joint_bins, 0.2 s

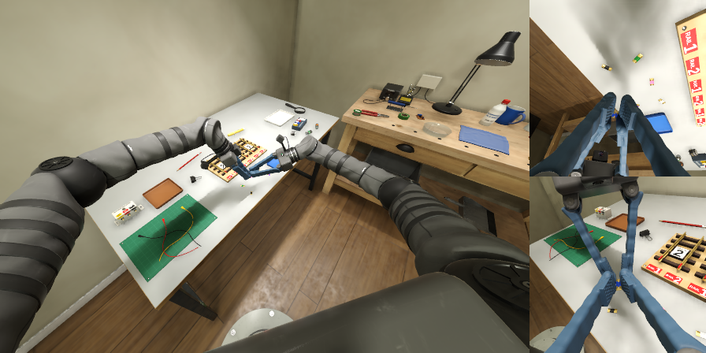R joints 52 39 -59 71 -70 71 -103, 618 -109 106, 8 92 -37, 100 -8 0, 7. L joints 85 10 -98 64 -93 71 -62, 620 -81 95, -1 -43 -90, 100 0 -1, 6. Camera 98 -21 627, 67 -18 -72, -26 -97 0

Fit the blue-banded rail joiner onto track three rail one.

128 128 128 128 128 128 128 0 128 128 128 128 128 128 128 40
